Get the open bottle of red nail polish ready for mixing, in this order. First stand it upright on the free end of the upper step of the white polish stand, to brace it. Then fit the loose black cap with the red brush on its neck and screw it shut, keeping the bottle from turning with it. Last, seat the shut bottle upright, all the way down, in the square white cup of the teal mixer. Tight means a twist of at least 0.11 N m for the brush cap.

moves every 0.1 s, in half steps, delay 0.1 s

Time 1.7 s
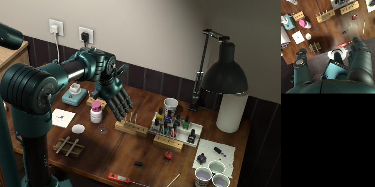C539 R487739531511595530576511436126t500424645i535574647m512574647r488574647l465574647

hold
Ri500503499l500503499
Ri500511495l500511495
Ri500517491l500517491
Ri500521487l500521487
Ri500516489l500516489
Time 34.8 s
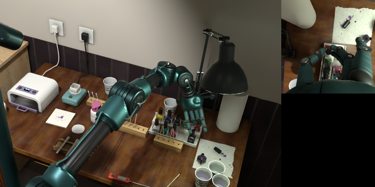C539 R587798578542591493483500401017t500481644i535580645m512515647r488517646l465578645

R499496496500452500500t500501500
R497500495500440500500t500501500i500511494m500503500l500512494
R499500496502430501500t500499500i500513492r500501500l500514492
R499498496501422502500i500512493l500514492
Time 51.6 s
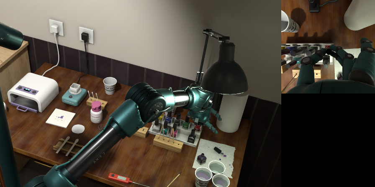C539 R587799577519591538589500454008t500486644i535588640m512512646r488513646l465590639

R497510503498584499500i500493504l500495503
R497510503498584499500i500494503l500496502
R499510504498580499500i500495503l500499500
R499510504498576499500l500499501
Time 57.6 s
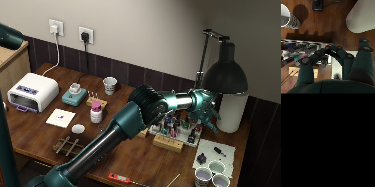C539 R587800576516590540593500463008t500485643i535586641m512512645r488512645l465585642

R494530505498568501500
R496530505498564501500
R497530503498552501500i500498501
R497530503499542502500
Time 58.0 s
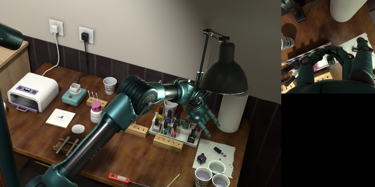C539 R587800577532590529566500425008t500486643i535583643m512512645r488512645l465581644

R497530503499540502500
R499530504498542501500
R499530504498542501500
R499528504499542502500
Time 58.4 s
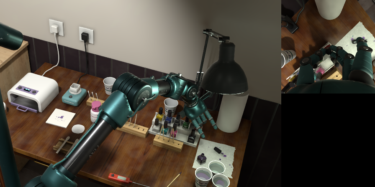C539 R587800577539590518542500409008t500486643i535581644m512512645r488512645l465581644

R499530504499542502500
R499530504499540502500
R499528502499542502500
R499528502499542502500
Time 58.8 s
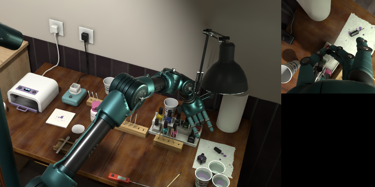C539 R587800578543590507515500401008t500486642i535581644m512513645r488513646l465581644

R501528502499542502500
R501528502499540502500
R500528500499526502500
hold
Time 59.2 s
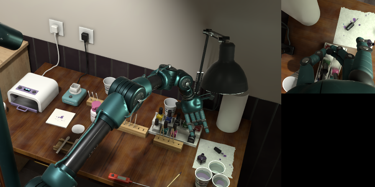C539 R587800578543590495488501401008t500487642i535581644m512513645r488514646l465581644

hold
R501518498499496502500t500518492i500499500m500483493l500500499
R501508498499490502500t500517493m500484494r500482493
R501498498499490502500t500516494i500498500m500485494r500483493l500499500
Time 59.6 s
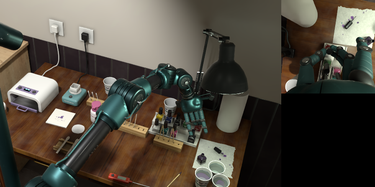C539 R587800578543590495488500401008t500487642i535580644m512513646r488513647l465580644

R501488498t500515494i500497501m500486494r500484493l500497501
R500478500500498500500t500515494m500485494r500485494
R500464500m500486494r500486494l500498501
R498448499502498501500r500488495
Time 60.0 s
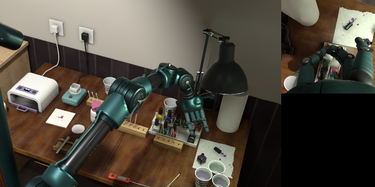C539 R587797578542591496492499400008t500487643i535578645m512514646r488512646l465578645

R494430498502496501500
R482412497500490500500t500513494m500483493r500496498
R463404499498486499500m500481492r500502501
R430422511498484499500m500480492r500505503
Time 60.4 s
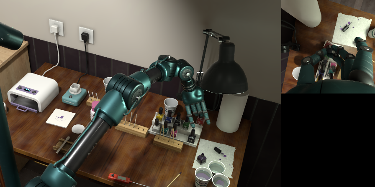C539 R584782577542591499497500400002t500489642i535578645m512516647r488502642l465578645

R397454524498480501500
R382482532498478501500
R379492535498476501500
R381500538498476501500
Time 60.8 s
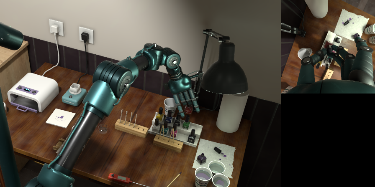C539 R564773582542591503512498401003t500489642i535578645m512516647r488505644l465578645

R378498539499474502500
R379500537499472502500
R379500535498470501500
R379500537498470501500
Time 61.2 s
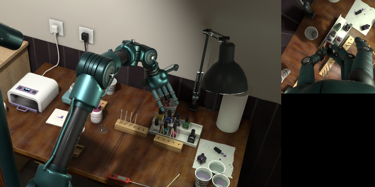C539 R538773590541591510530497405003t500489642i535578645m512516647r488505644l465578645

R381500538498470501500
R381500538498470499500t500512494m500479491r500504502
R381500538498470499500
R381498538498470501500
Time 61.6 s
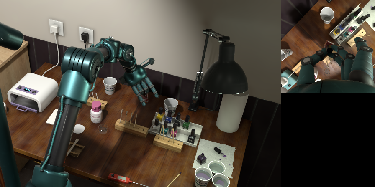C539 R513773597538591517550496414003t500489642i535578645m512516647r488505644l465578645

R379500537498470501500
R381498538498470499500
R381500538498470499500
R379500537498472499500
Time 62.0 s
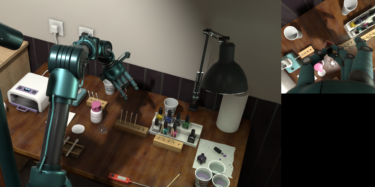C539 R488773605534591523567494426003t500489642i535578645m512516647r488505644l465578645

R381500538500472500500m500479490r500505502
R382500538500474500500
R382500538498476499500
R378500539498478499500
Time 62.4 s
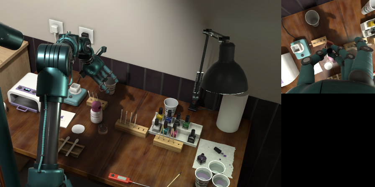C539 R463773612529591529580493441003t500489642i535578645m512516647r488506644l465577645

R381502538498478499500
R384506539500480500500
R391514539499484502500
R417528536499488502500
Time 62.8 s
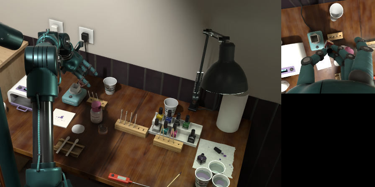C539 R438774620525591532588492453003t500489642i535578645m512516647r488506645l465577645

R443540529500492500500
R475540520
R492532512
R505518506
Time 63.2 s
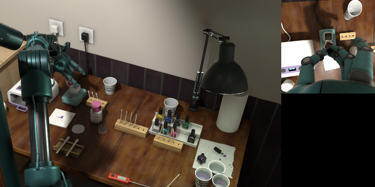C539 R428781625524591533590492457003t500489642i535578645m512516647r488506645l465577645

hold
R500500500
hold
R500500500500498500500
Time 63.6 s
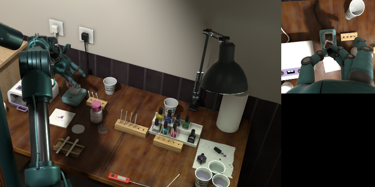C539 R429783626524591533590492457003t500489642i535578645m512516647r488506645l465577645

R505500504498490501500
R510500509495480503500
R516502515493468504500t500513494m500478490
R520504518490460505500
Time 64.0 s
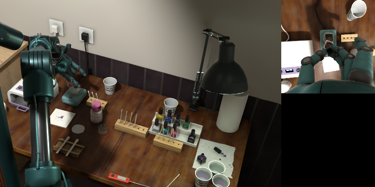C539 R430783627520592533594492467003t500489642i535578645m512516647r488506645l465577645

R523504521490454505500
R524504524490452505500
R522504519490458505500
R516504515492466506500
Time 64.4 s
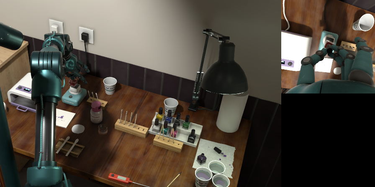C539 R434784632506595530600494499003t500489642i535577645m512516647r488506645l465577645

R508508509495480503500
R505510506498490501500
hold
hold
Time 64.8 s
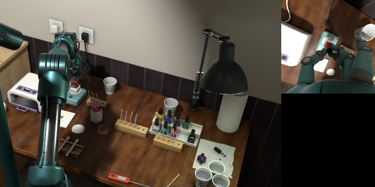C539 R435786633501596527599496512003t500489642i535577645m512516647r488506645l465577645

hold
hold
R500500500500502500500
R500502500
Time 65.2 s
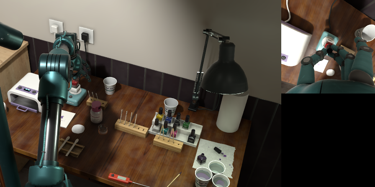C539 R435786633501596527599496512003t500489642i535577645m512516647r488506645l465577645

R500504500498502501500
R500506500
R500508500
R500508500
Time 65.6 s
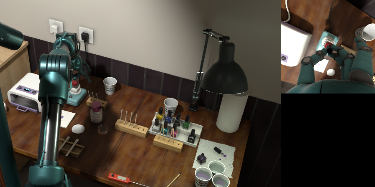C539 R435787633501597526599496511003t500489642i535577645m512516647r488506645l465577645

R500508500
R500508500
R500508500
R500510500
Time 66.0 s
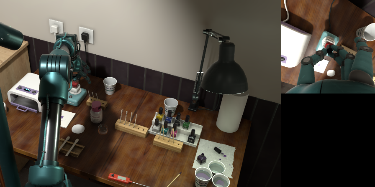C539 R435789633501597526599496511003t500489642i535577645m512516647r488506645l465577645

R500512500
R500512500
R500512500
R500510500
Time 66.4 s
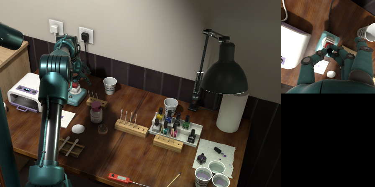C539 R435791633501597526599496511003t500489642i535577645m512516647r488506645l465577645

R500508500
R500506500
R500508500
R500506500
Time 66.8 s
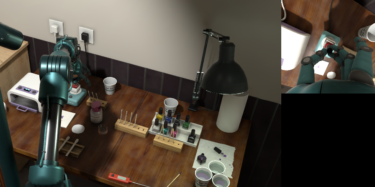C539 R435793633501597526599496511003t500489642i535577645m512516647r488506645l465577645

R500506500
R500504500
R500506500
R500506500
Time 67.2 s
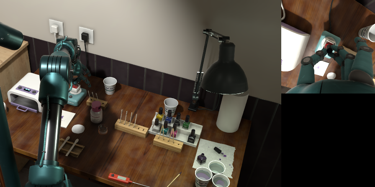C539 R435794633501597526599496511003t500489642i535577645m512516647r488506645l465577645

R500500500
hold
Rt500511495m500482493r500491495
hold
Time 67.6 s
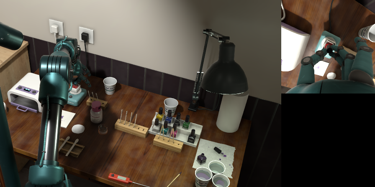C539 R435794633501597526599496511005t500489642i535577645m512516647r488509646l465577645

Rt500512494m500480491r500495498
Rm500479491r500500501
Rt500511494m500481491r500504502
Rt500505498m500491497r500501501
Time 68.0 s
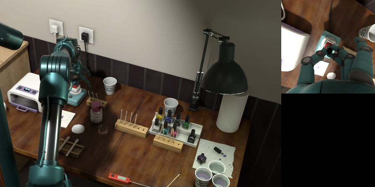C539 R435794633501597526599496511002t500489642i535577645m512516647r488503643l465577645

Rt500499500m500500501r500499499
Rm500501500r500500499
Rt500499500
Rt500499500m500500499r500502500
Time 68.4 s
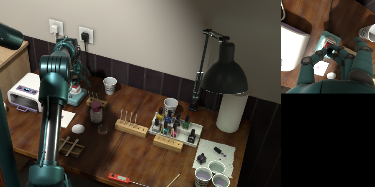C539 R435794633501597526599496511005t500488642i535577645m512518647r488503643l465577645

Rt500498500m500501499r500503500
Rt500493500i500505498m500505499r500508501l500505498
Rt500486501i500515492m500509500r500516503l500513493
Rt500485501i500517491m500511500r500519503l500516491
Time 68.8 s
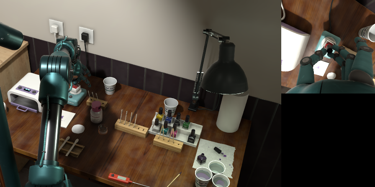C539 R435794633501597526599496511012t500485643i535580644m512521646r488508643l465580644

Rt500485501i500515490m500510500r500518502l500515491
Rt500490501i500511492m500505500r500513502l500513491
Rt500493501i500508494m500501500l500509493
hold
